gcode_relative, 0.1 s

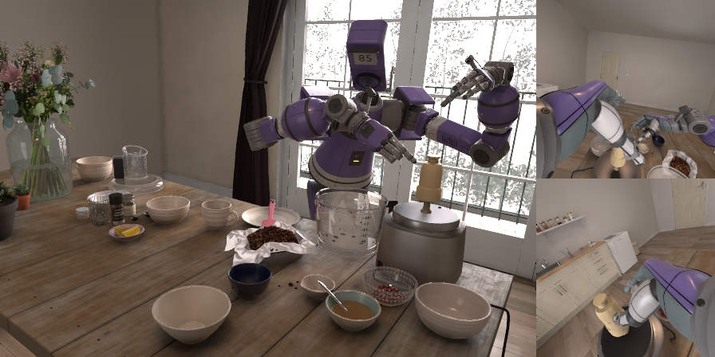R 631 -101 313, 21 79 -57, 97 -26 1, 29, tips 15 16 124, 15 77 126, 7 44 74, -10 40 66. L 538 50 454, 3 -80 -59, -87 27 -41, 96, tips 15 12 123, 21 -106 124, 4 -106 125, -13 -107 122. Camera 1590 -619 539, -95 16 -28, 16 99 3

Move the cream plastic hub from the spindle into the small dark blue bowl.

T1 G91 G1 X0.0 Y0.0 Z0.0 A0.0 B0.0 C0.0 S53.8
T1 M100 (thumb) 0.0 -9.9 -0.4
T1 M100 (index) 2.0 9.5 -0.8
T1 M100 (middle) -0.6 12.4 19.3
T1 M100 (ring) -1.0 7.0 20.6
